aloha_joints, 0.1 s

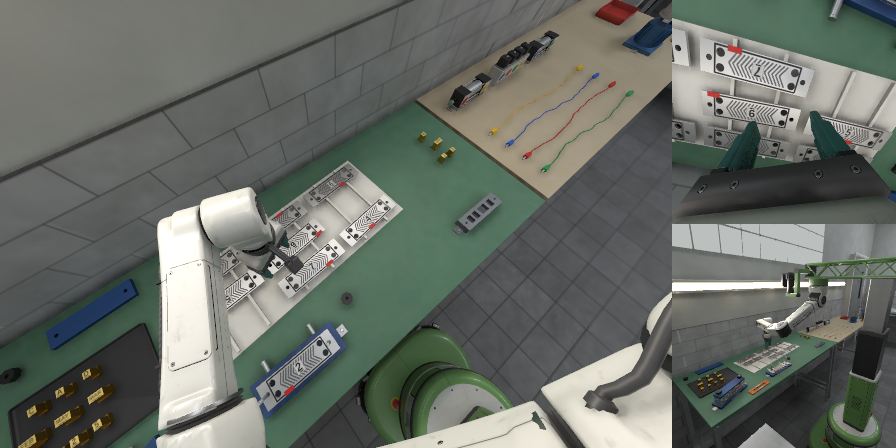R joints -85 62 98 101 -61 -89 -47, 694 187 964, -1 0 -100, -49 87 0, 70. Torso joints 593. Base. Head -37 66. Camera 490 159 1491, 33 -25 -91, -60 -80 0
[-1.489, 1.077, 1.705, 1.769, -1.061, -1.555, -0.829, 0.75, 0.593, 0.000, 0.000, 0.000, -0.648, 1.149]

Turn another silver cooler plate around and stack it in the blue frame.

[-1.331, 0.988, 1.572, 1.630, -0.993, -1.599, -1.278, 0.75, 0.592, 0.000, 0.000, 0.000, -0.648, 1.149]
